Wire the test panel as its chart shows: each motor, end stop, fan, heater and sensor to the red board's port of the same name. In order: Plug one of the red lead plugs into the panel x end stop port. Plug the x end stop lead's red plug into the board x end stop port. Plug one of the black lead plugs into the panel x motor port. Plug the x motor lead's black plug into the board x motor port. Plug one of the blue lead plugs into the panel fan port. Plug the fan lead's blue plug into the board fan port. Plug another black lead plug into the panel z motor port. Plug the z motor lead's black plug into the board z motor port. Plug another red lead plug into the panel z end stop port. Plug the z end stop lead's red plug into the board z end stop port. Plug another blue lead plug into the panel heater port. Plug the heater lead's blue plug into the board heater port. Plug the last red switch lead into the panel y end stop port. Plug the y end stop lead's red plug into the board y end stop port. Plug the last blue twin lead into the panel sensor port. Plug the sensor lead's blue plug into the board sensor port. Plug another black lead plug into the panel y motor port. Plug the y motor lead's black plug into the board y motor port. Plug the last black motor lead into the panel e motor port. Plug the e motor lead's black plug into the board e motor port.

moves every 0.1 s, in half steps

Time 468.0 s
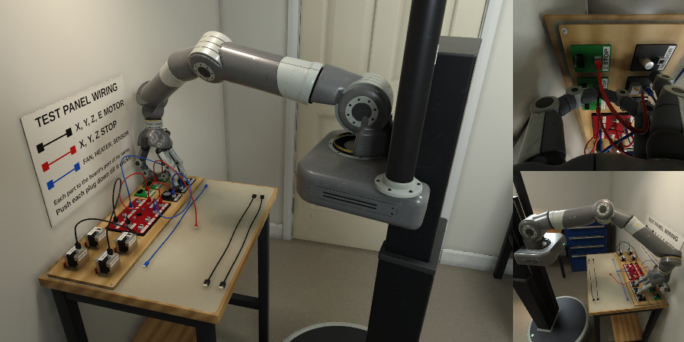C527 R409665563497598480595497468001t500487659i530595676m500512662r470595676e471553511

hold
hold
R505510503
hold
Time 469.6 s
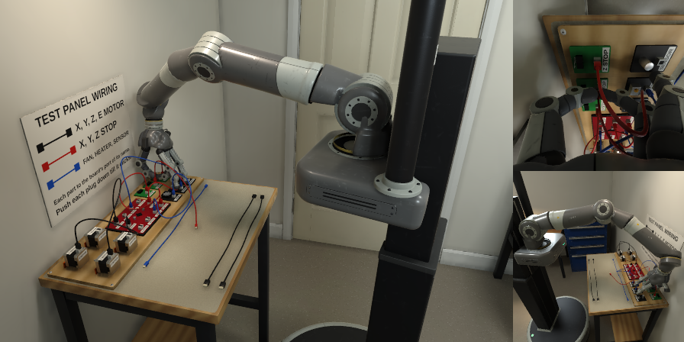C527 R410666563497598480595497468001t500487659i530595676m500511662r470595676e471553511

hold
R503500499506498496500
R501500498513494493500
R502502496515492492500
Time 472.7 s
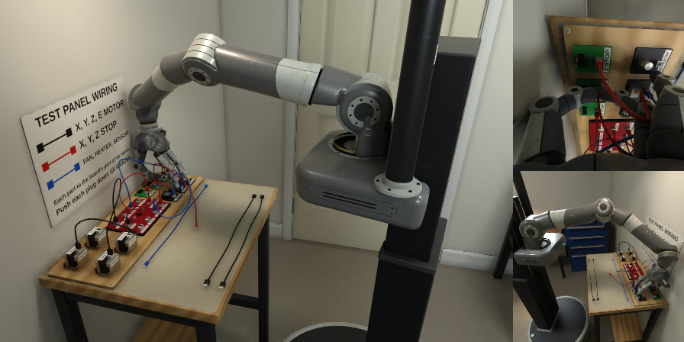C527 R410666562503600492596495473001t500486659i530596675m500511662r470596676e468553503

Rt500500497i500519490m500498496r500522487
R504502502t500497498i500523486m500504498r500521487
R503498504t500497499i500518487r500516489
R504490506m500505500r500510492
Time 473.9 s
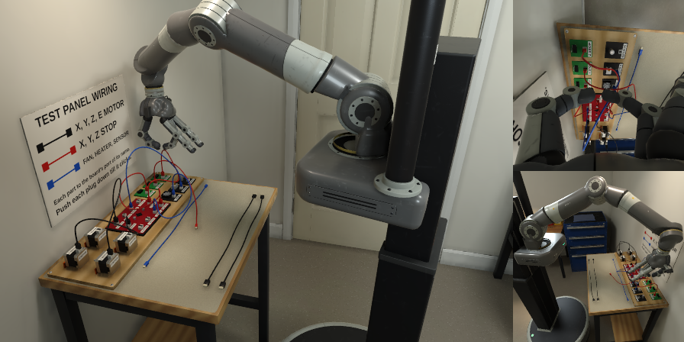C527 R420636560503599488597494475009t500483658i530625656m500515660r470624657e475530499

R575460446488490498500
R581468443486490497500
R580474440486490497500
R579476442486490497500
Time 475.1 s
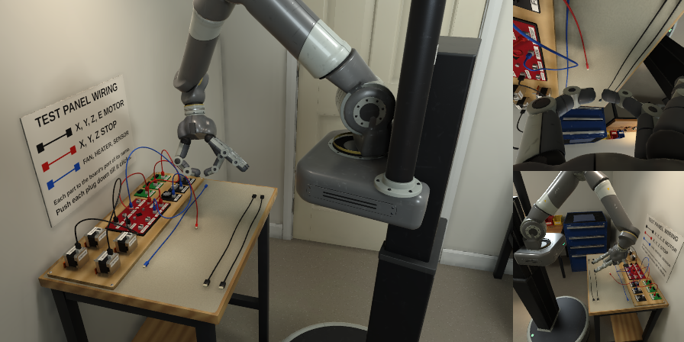C527 R458639512510591460599489501009t500483658i530625656m500515660r470624657e490505484

R530548416485490499500
R520556427485490499500
R492570458488492498500
R467580490492494498500
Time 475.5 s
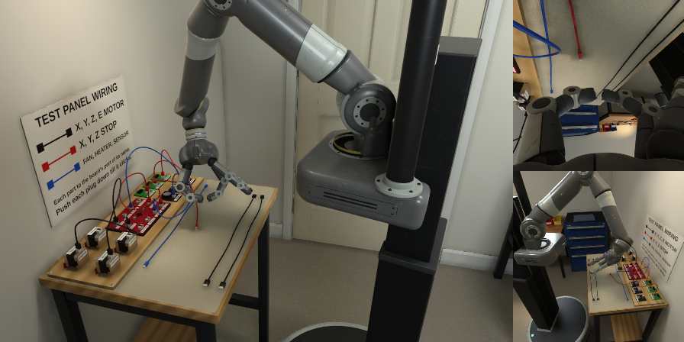C527 R459653499514587452599489509009t500483658i530625656m500515660r470624657e484511484

R458572508494496499500
R465554511495498502500
R478534509
R487520507499500502500
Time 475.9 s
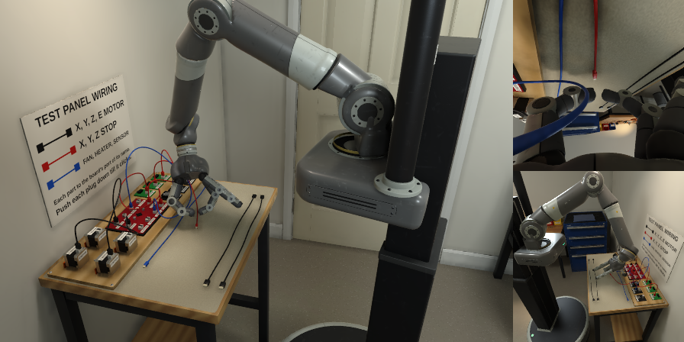C527 R452664501515585450599489511009t500483658i530625656m500515660r470624657e476524490

R492510503
hold
hold
hold
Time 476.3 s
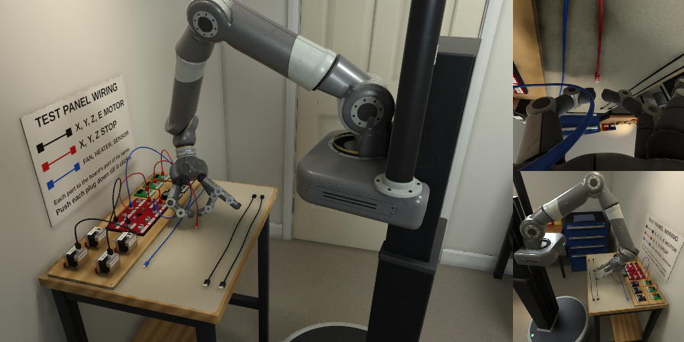C527 R452665501515585449599489511009t500483658i530625656m500515660r470624657e475525490

R501518503500506500500
R500534504500512500500
R501534503500510500500
R502526501
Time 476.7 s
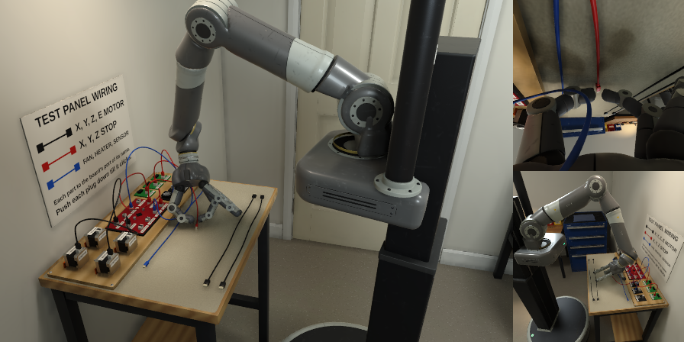C527 R452671502512585448599489505009t500483658i530625656m500515660r470624657e474529492

R500516500
R499510502
R499506502
hold
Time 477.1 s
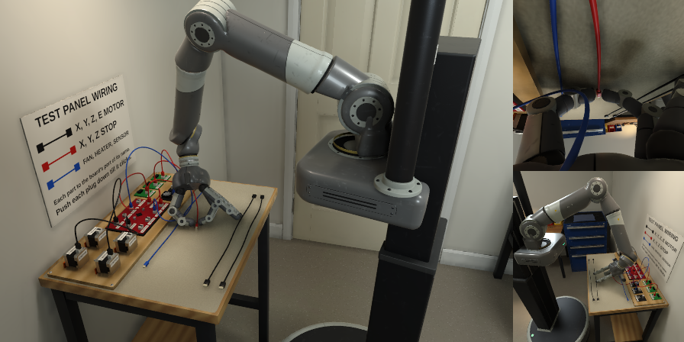C527 R452673502512585449599489505008t500483658i530625656m500515660r470624657e473531493

hold
Rt500504500m500496500
Rm500495500
Rt500504500m500495500
Rt500501500m500499500
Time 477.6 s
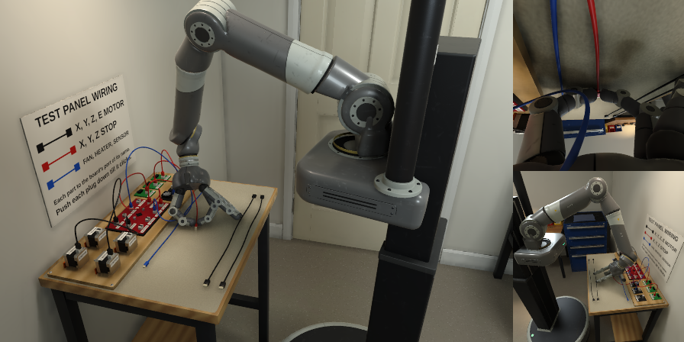C527 R452673502512585449599489505002t500486658i530625656m500512660r470624657e473531493

Rt500501499i500497503m500497498r500499501
Rt500502499i500493506r500496503
Ri500493506r500495504
Ri500494505r500495504
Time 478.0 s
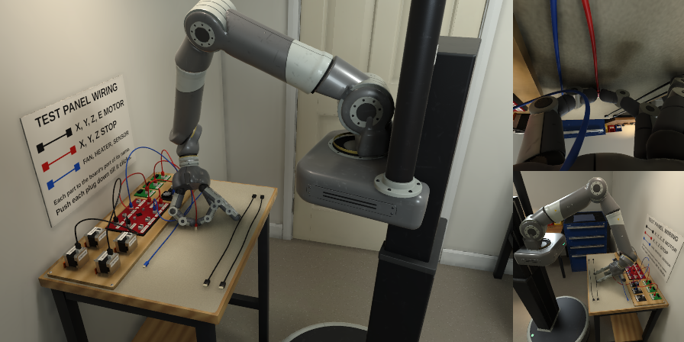C527 R452673502512585449599489505002t500486658i530620661m500511659r470620661e473531493

Ri500494504r500493505
Ri500495504r500493505
Ri500495504r500494505
R500500500t500502498i500495504m500496498r500497502
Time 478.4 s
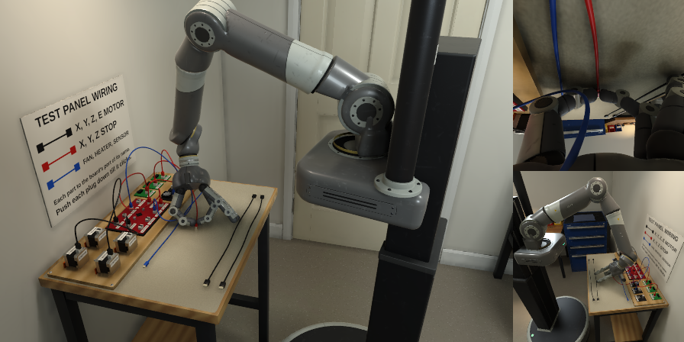C527 R452673502512585449599489505001t500486658i530617664m500511659r470614666e473531493

R500492500t500503498i500497502r500499501
R500484500i500499500r500501499
R500476500i500499500m500495498
R501472498i500499500
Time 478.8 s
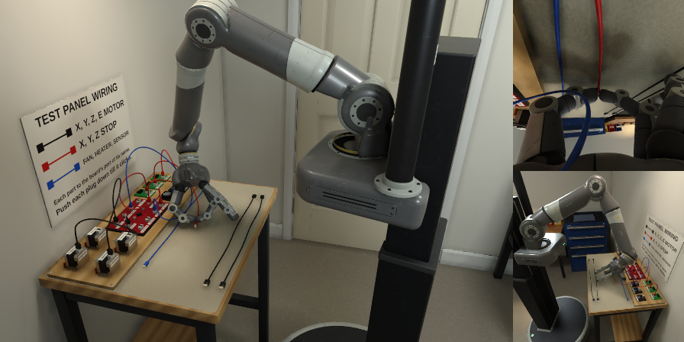C527 R452670502512585449599489505000t500487657i530614665m500510659r470613666e474528492

R500476500t500503498i500498501m500494497r500499500
R500484500t500504498i500498502m500493497r500498501
Rt500505497i500498502m500492496r500497502
R500498500i500497502
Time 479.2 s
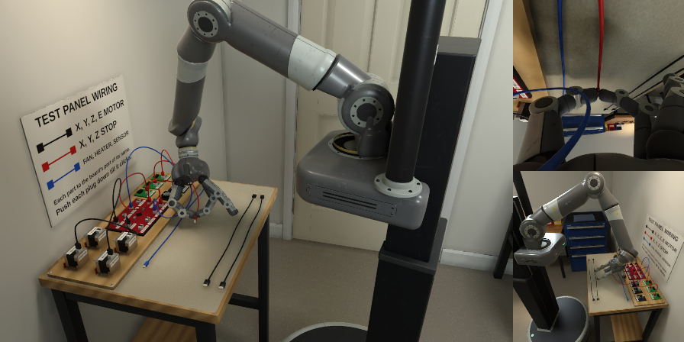C527 R452666502512585449599489505000t500487658i530612667m500510660r470612667e475525492

Rt500506497i500496502m500491495r500497502
hold
R503494499t500507496i500497502m500489494r500496502
R507472495505496503500
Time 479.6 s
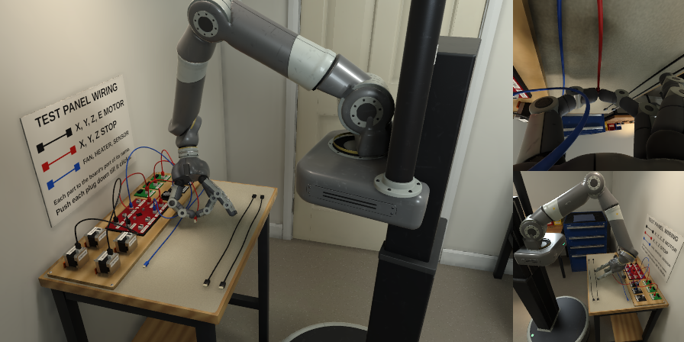C527 R452666502512585449599489505000t500487658i530608669m500510660r470609669e476525491

R514446491510490507500t500508495i500497502m500487493r500496502
R516420490512486511500t500509495i500496502r500497502
R513410493516484513500i500496502m500486492r500497502
R503426499520480515500t500510494i500496502m500485491r500496502
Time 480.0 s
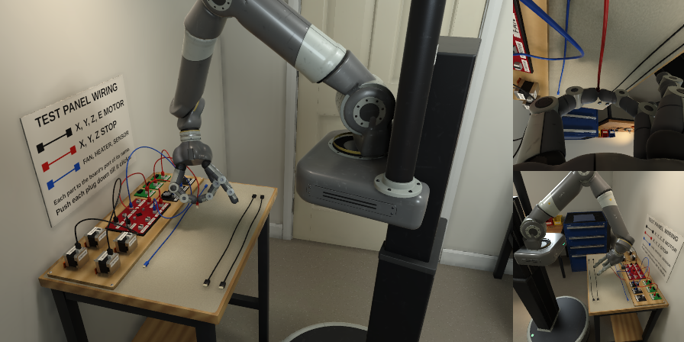C527 R454650500509590458599496513000t500487658i530604671m500510660r470604671e485509482

R491450504520476515500e542452450
R482462509521476515500t500511493i500496502m500483490r500496502
R477468513521478515500
R476468517521478515500t500512493i500496502m500482489r500496502
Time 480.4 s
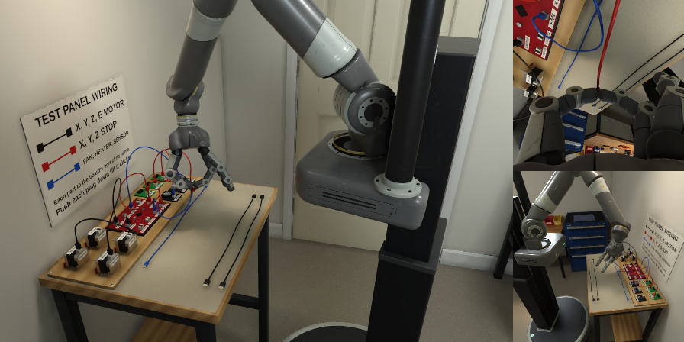C527 R451641503503597474595505530000t500487658i530600673m500510660r470600673e494500473

R474470516522476518500t500512492i500496502m500481488r500496502
R474470516522476518500
R476470517523478516500
R473470518523478516500i500498501r500498501
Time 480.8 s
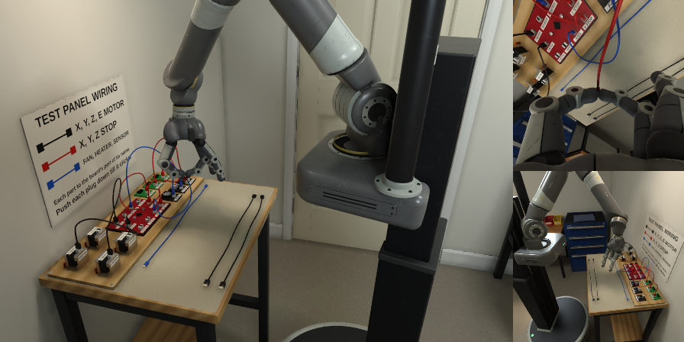C527 R446635506495599488588510546000t500487658i530597675m500510660r470597675e501494468

R471474517520478517500
R473478518522478518500
R473484518522478518500
R469492516522478518500
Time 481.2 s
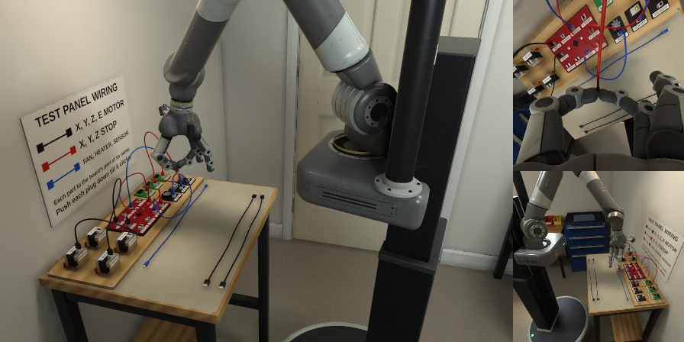C527 R440629511483598502577512562000t500487658i530596676m500510660r470595676e507491466

R464502517522478518500
R463510519522478518500
R463514519520478517500
R468516518519480516500
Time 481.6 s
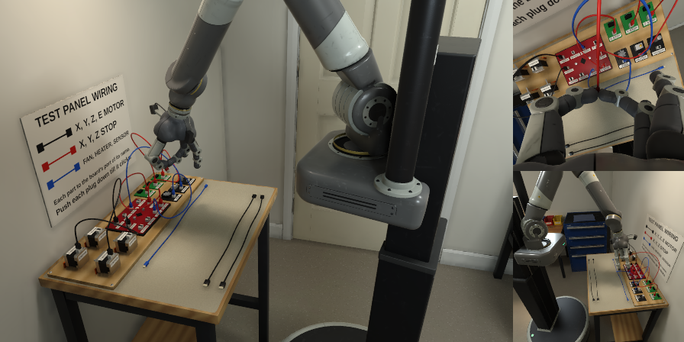C527 R430630515467593515562509578000t500487658i530595676m500510660r470595676e506491469

R472516515517484515500
R476514512514486512500
R478512511512488511500
R481510511511488510500
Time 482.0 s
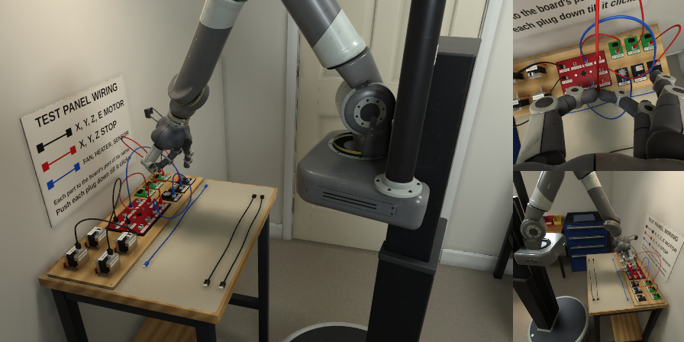C527 R425634518457588521552505586000t500487658i530595676m500510660r470595676e506491481

R483510511511488510500
R479510510511488510500
R470514514515484514500
R464518517518480518500e490532589
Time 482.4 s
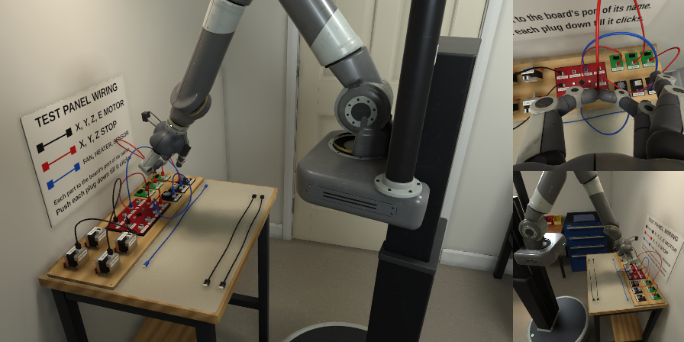C527 R419636521448582525542499591000t500487658i530595676m500510660r470595676e505494495

R469522516516480517500e488538588
R476524512515480514500e494544594
R475536514511486513500e494562607
R468560524507494508500e485586616
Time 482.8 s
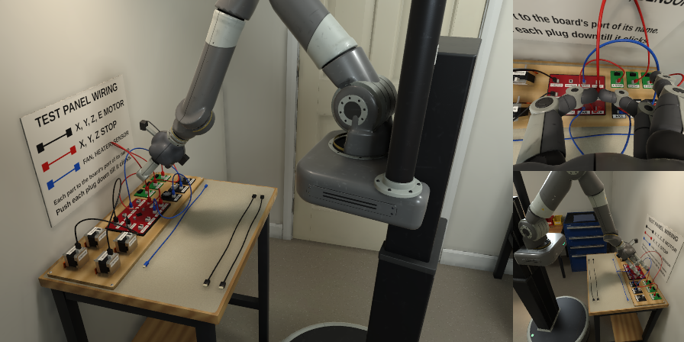C527 R414640524438574526530492595000t500487658i530595676m500510660r470595676e503504515

R466574527e485600612
R476570521e495598601
R486554513e505582581
R494536508e508562558
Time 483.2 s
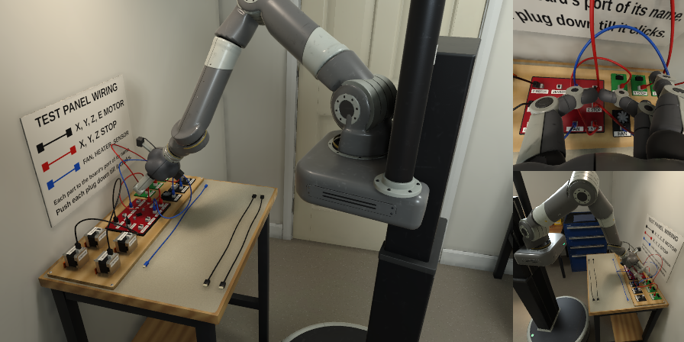C527 R407655529436572527530491595000t500487658i530595676m500510660r470595676e501524535

R495522504e509538536
R499510502e504518518
Re502506505
R500502500499500502500
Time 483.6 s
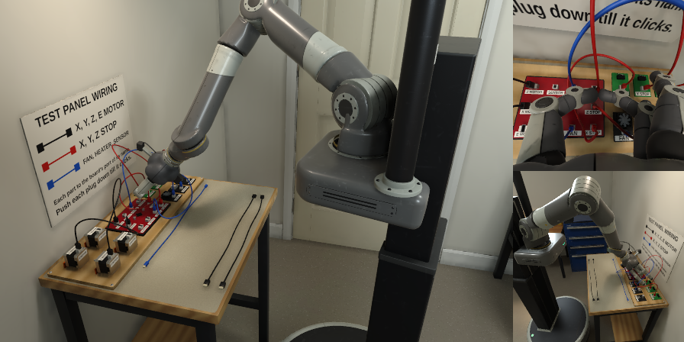C527 R407658530435572527529491595000t500487658i530595676m500510660r470595676e502529540

hold
hold
hold
R499504497500496500500e532546552
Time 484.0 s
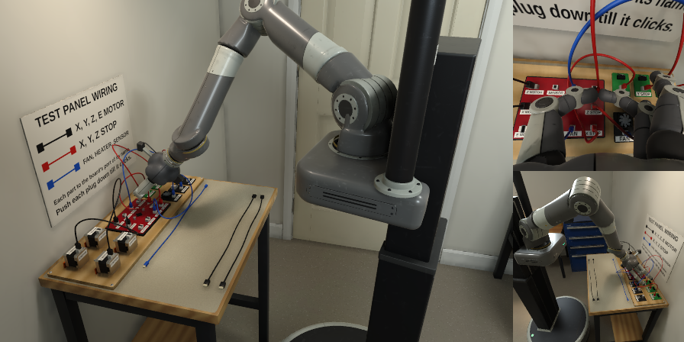C527 R406658530435571526529492595000t500487658i530595676m500510660r470595676e502529540

R498502499501496503500e545564570
R499500506e528540541
Re511512514
hold
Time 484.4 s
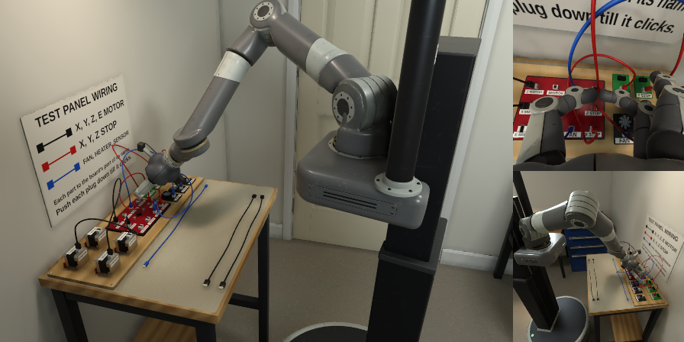C527 R406659530434571526528491596000t500487658i530595676m500510660r470595676e508538550

hold
hold
hold
hold
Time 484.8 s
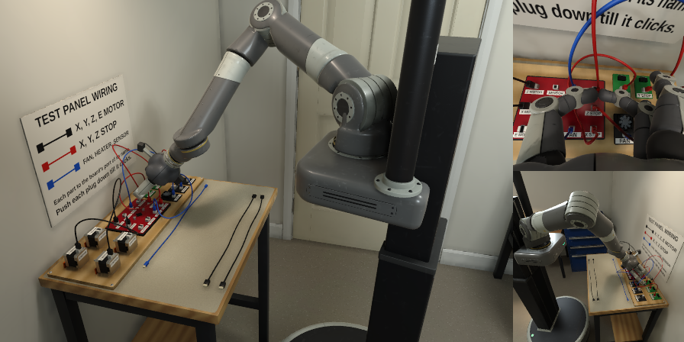C527 R406659530434570526528492596000t500487658i530595676m500510660r470595676e508538550

hold
hold
hold
R498500499500498500500
hold
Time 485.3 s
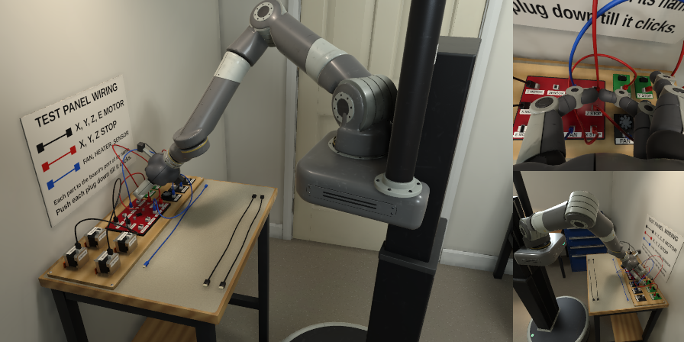C527 R406659530434570525527492596000t500487658i530595676m500510660r470595676e508538550

hold
hold
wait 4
R492506503498490495500e498492495
R485512503497480492500e496486491
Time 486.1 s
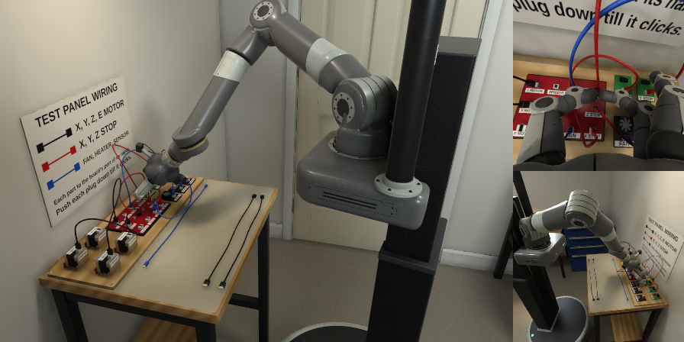C527 R405660530434572521522492597000t500487658i530595676m500510660r470595676e508537549

R487508503498484495500e498490495
Re499496497
R502500501
hold
hold
